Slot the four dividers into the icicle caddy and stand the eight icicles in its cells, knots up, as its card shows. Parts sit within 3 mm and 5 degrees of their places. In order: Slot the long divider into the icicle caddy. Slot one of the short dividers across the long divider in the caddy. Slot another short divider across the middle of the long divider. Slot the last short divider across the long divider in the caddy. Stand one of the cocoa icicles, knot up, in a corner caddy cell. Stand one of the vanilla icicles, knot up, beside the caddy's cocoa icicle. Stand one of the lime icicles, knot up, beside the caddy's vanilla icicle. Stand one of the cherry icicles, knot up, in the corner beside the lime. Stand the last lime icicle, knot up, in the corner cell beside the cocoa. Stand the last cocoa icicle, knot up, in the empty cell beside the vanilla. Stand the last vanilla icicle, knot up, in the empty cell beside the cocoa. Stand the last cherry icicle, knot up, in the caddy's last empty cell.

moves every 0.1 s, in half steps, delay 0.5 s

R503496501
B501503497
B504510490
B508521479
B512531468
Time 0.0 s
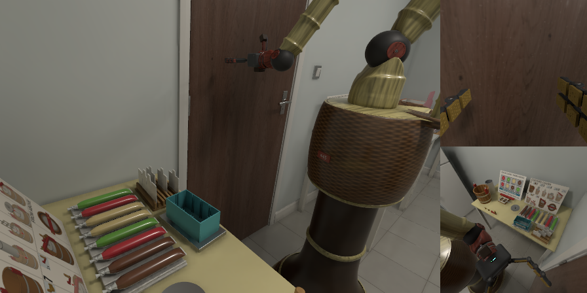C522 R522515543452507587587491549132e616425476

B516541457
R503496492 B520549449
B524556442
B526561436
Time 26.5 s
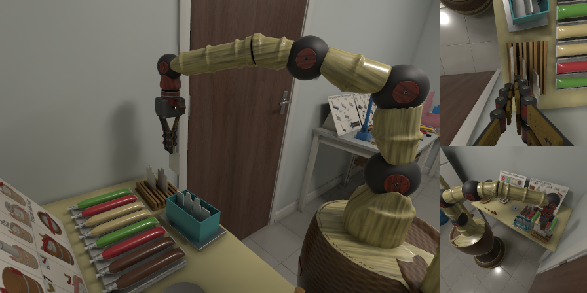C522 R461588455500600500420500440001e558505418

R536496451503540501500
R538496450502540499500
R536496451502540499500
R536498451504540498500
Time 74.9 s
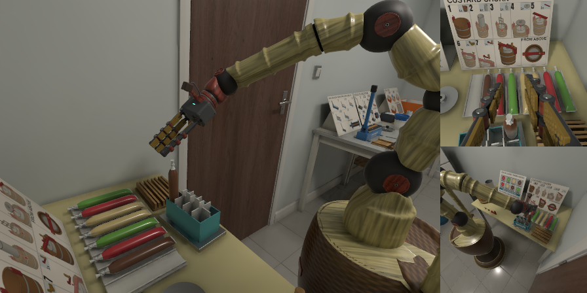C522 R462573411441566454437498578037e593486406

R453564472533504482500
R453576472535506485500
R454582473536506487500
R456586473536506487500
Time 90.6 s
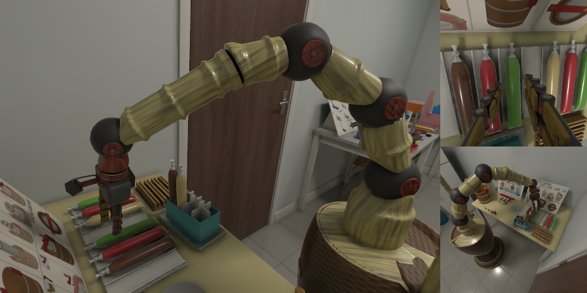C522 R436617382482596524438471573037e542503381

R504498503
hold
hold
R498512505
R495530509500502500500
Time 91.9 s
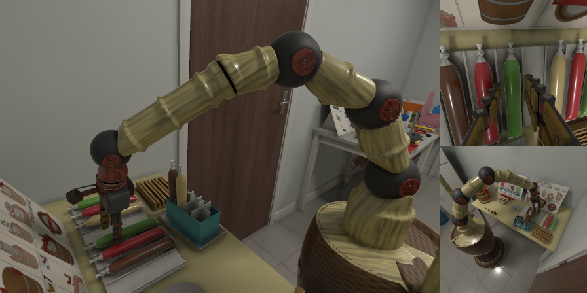C522 R434625384483596524438471573037e538507382

hold
hold
hold
hold
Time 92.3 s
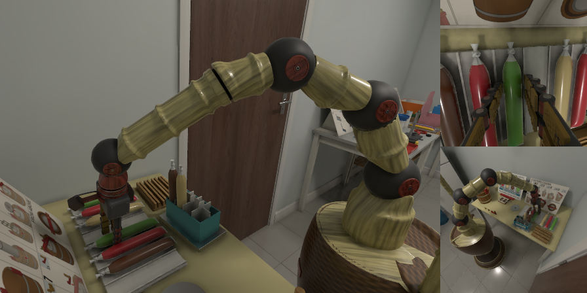C522 R434629385483596523439471574037e536509382

hold
hold
hold
hold
hold
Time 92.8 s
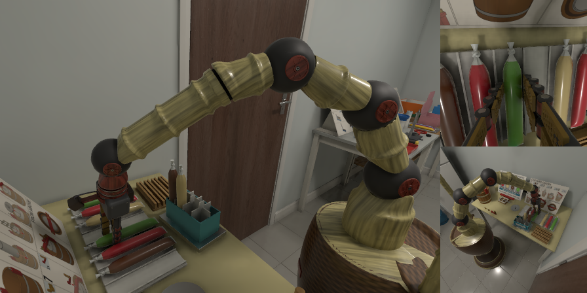C522 R434629385483596523439471573030e536510382

hold
hold
hold
hold
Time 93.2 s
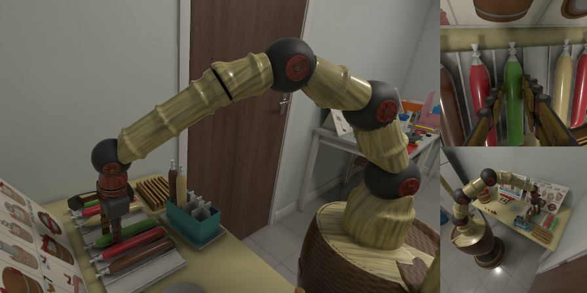C522 R434629385483596523439471573029e536510382

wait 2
R503468501501500502500
R506440499500498504500
R513408498493496508500
R523398498482496509500
R525400497472494511500
R530408497468494511500
R531416496466492512500
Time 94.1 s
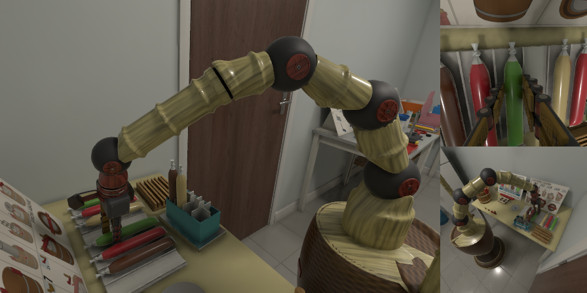C522 R434627385482596523439471573029e537509382

R530416494464492513500
R531416496462492514500
R533416495462494514500
R535420499465492515500
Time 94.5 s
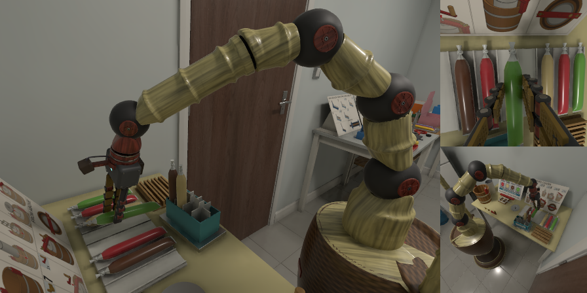C522 R438608384474596510438476575029e548496386

R538424501465492515500
R542430509467492518500
R545434511466492521500
R550440516468492522500
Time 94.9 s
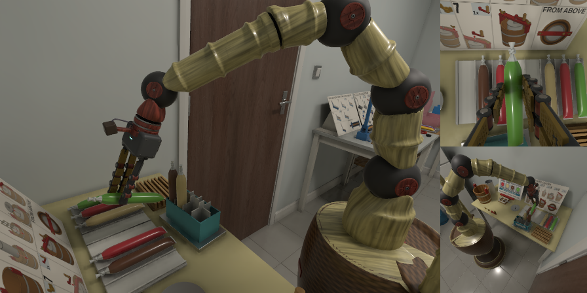C522 R444592383465592485436488576029e563485393

R550442520469494524500
R553446521469494524500
R553450523470494526500
R554450525472492525500
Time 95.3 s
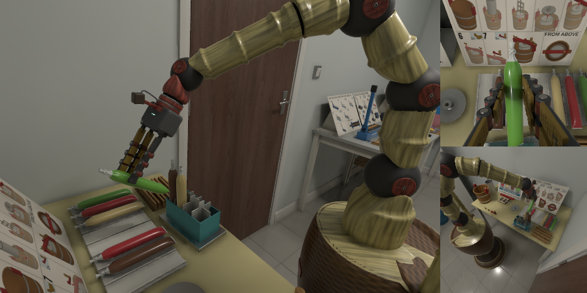C522 R451577383455581462433498574029e576479398

R554452525472492525500
R555458527472494525500
R556468528471494527500
R558488537471492527500
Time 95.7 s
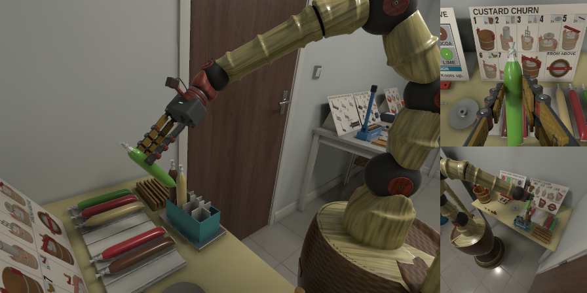C522 R461566387445562445430502571029e589477401

R559510545473490526500
R560536551472492525500
R558554552474492524500
R545572538480494519500
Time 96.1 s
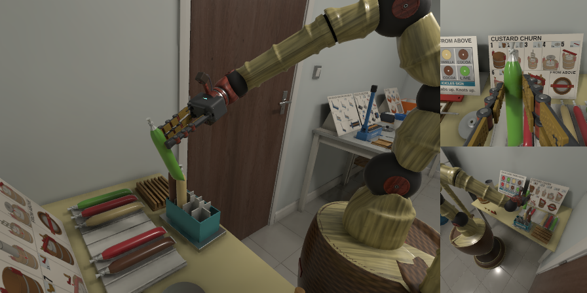C522 R472558392438540432427502568029e598477403

R529580524488494512500
R515572508494496505500
R507554501
R504526498
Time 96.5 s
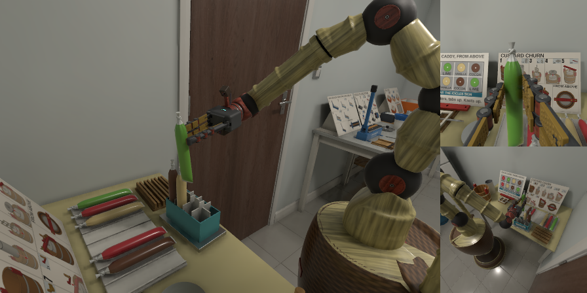C522 R483561401436514424424501565029e596482409

R504508498
hold
hold
hold
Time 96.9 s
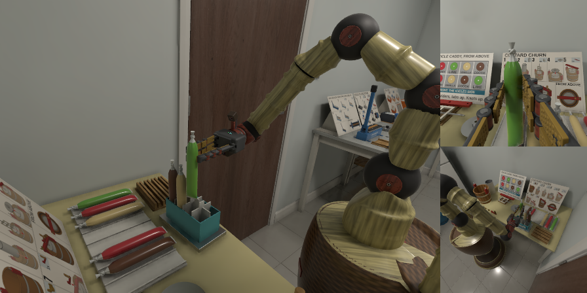C522 R488576406438503422422499562029e585492420

hold
hold
R501498497
hold
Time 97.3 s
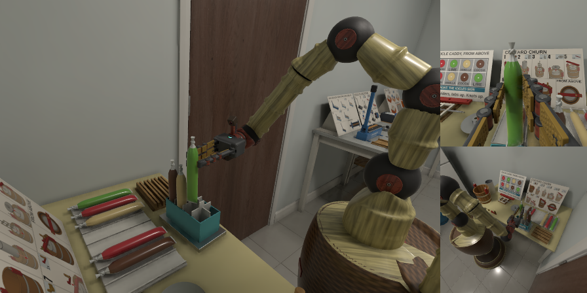C522 R488578406438504422422500562029e583493421

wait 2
R504504498500504500500
R504510498500508500500
R505516497500510500500
R505518497500512500500
R505520496500522500500
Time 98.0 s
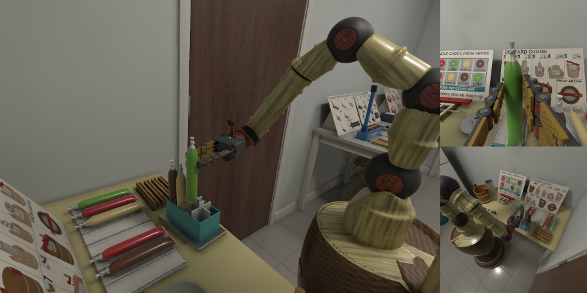C522 R488579405438504422422500562029e583494421

R505520496501534502500
R505520493501540502500
R507524492500542500500
R505528493500538500500
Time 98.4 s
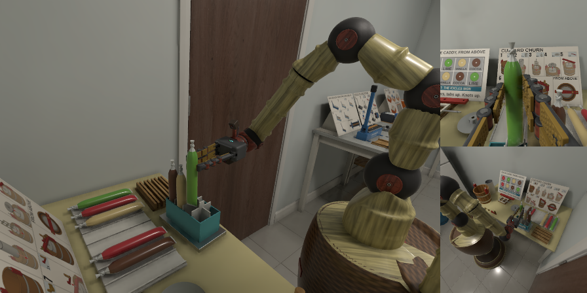C522 R489581405434504425425500566029e584494421

R505532496500532500500
R504538498500518500500
R504544500
R502540504
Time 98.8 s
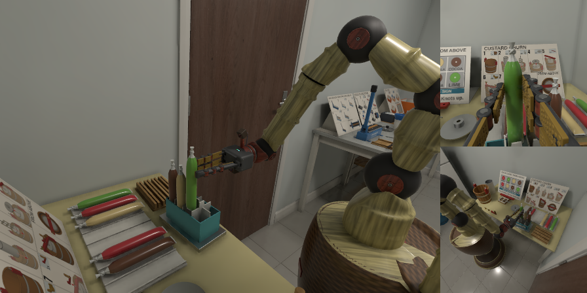C522 R489586404418503442442499582029e588493416

R503536501500500500500
R503524501
R504516500
R503508501
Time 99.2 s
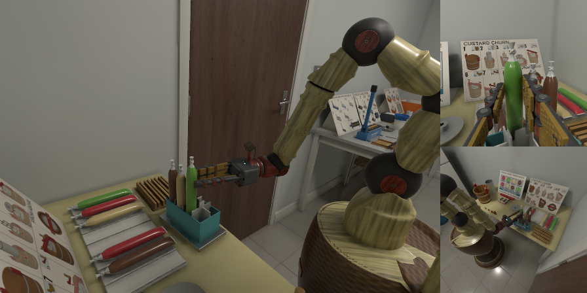C522 R490594403409503458458499591029e589495412

R500506500
R500502500
hold
hold
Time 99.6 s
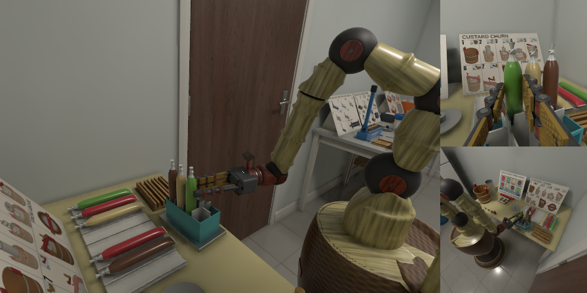C522 R490601404409504458458499591029e584500415

R503498501500500500510
R503498501500500500505
hold
hold
hold
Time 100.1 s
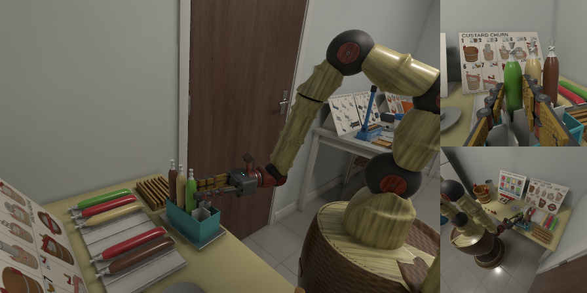C522 R490602404409504458458499591029e582501416

hold
hold
hold
R517480507501500497503
R528458513505498496500
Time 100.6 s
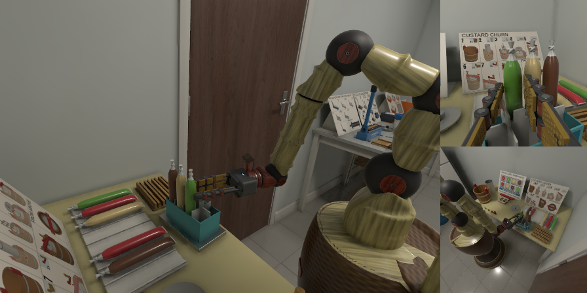C522 R490603404409504458458499591034e582501416

R526422512510494488500
R512398507514490482500
R502384504516488479500
R496390500517488476500
R486412494518488473500
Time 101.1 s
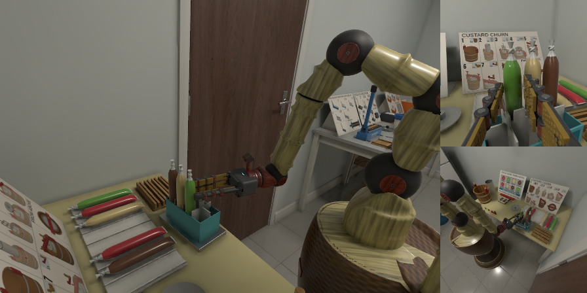C522 R491602404409504458458499591034e584500415

R473440486519490471500
R463472478520490468500
R456490473522492467500
R455498471520492468500
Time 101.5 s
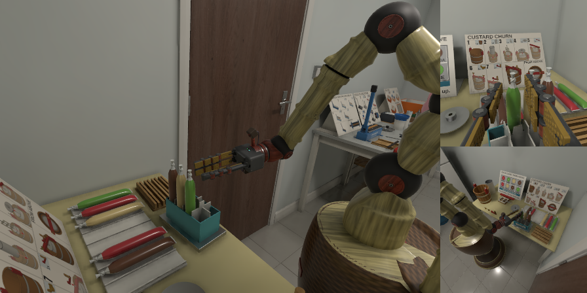C522 R494584406413517454453497588037e601484406

R455498471520492468500
R458498474519492471500
R459498475517494472500
R461504474517494472500
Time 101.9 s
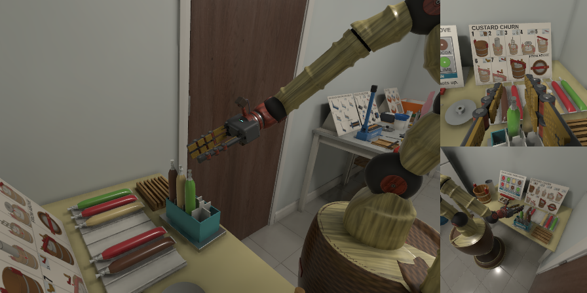C522 R489572403422540452446496584037e611475399

R460510473520496473500
R457522470523496473500
R453534467527498474500
R450552466531500476500
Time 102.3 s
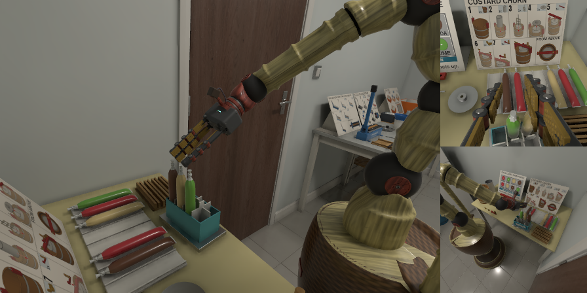C522 R479572397437563455440497580037e606471399

R449566464532504480500
R453578463534506483500
R453582463535506485500
R456588464537506484500
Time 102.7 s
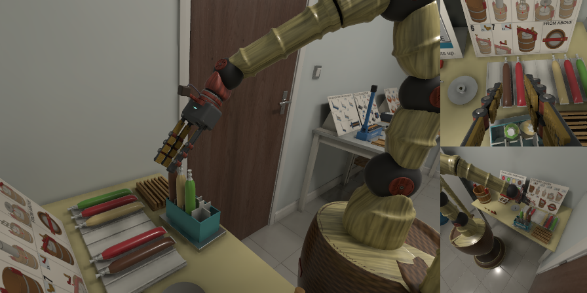C522 R470575391453580464437498578037e594470399

R454588465535506485500
R455586466536506487500
R459580471532504489500
R469562477527504491500
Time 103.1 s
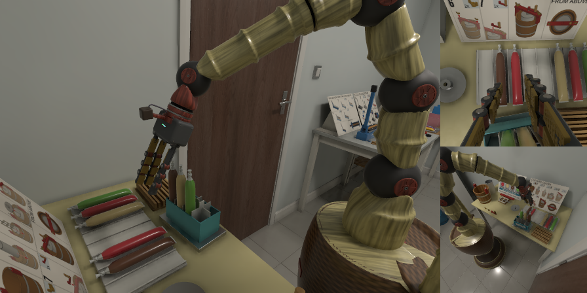C522 R460588384466593484437491577037e576475394

R480544485519502493500
R492520493510502497500
hold
hold
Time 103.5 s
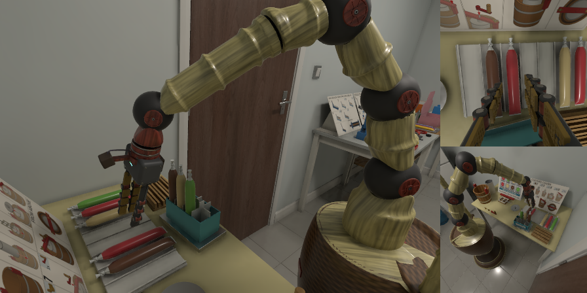C522 R450606376477597509438478576037e556486384

hold
hold
hold
hold
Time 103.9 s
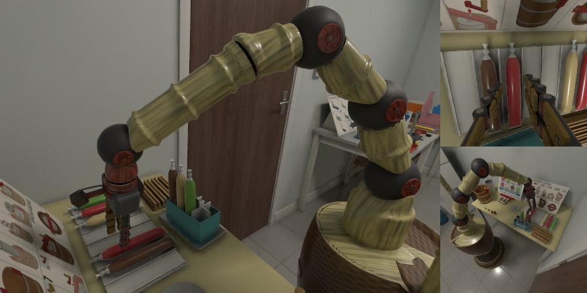C522 R444617372483596524438471573037e545497377

R504496503
hold
R502496504
hold
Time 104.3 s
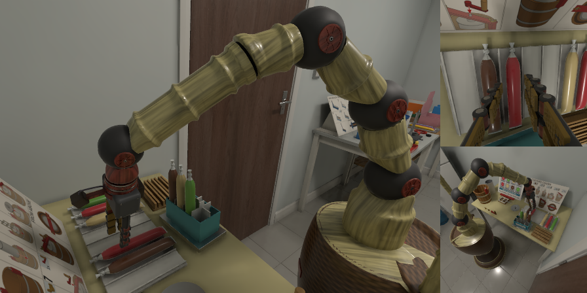C522 R444617372483596524438471573037e545496377

hold
hold
R500512504
R498530510
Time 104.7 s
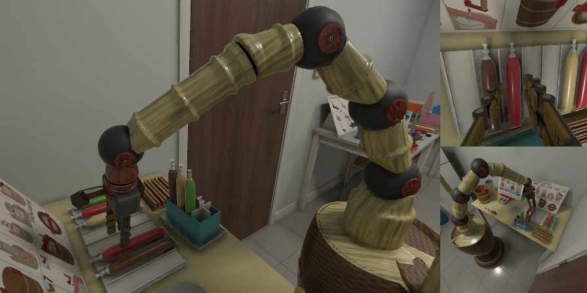C522 R445617372483596523438471573037e545496377

R495546513
R491544513
R494536512
R497526508
R500512504
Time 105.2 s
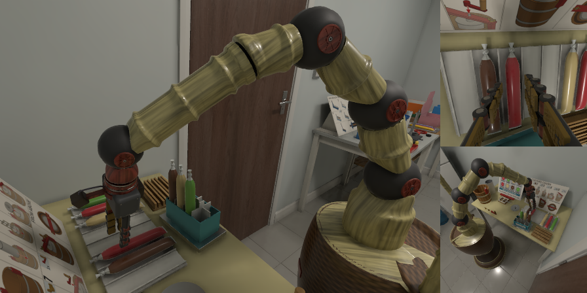C522 R444617372483596523438471573037e545497377

hold
hold
R503496501498500501463
hold
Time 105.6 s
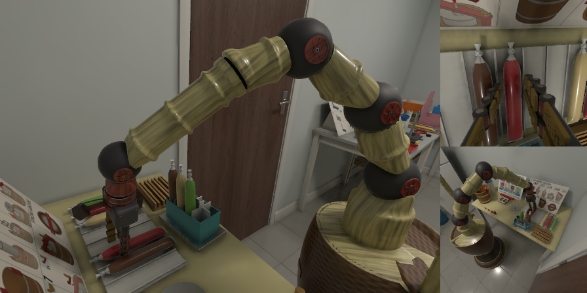C522 R443627375483596524438471573037e540502377

hold
R501496502
hold
hold
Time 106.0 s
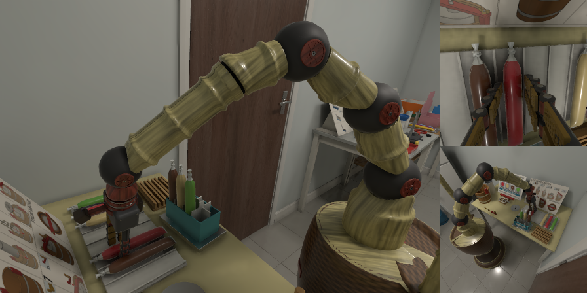C522 R442629375483596523438471573037e539503377

hold
hold
hold
hold
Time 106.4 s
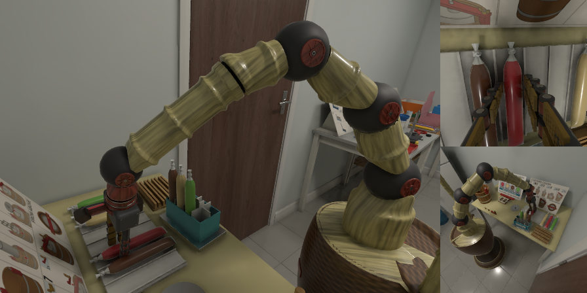C522 R442629375483596523438471573034e539503377

hold
hold
R503470501501500502500
R505440502499498503500
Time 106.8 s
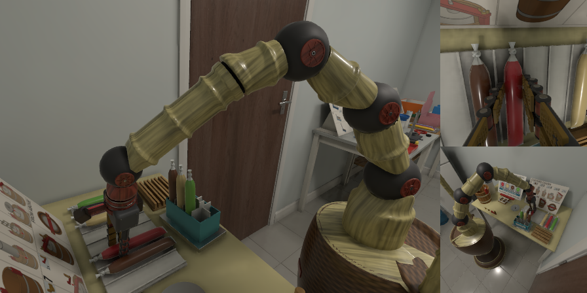C522 R442629375483596523438471573029e539503377

R513408498492496506500
R521400498482496509500
R526402499472494511500
R529410499466494512500
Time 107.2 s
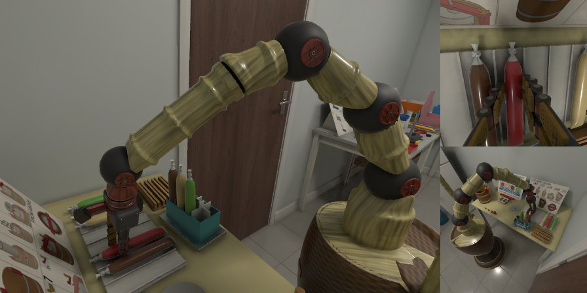C522 R442629375483596523438471573029e539503377

R528416498464492513500
R528416498464492513500
R530416497464492513500
R532418498464492513500
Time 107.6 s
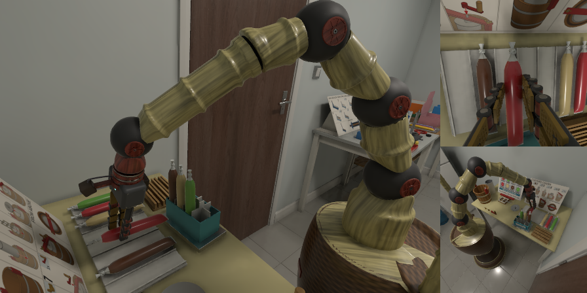C522 R445612375477596515438473574029e548493380

R534420501464492513500
R536424505465492515500
R540428509465492519500
R545434514466492521500
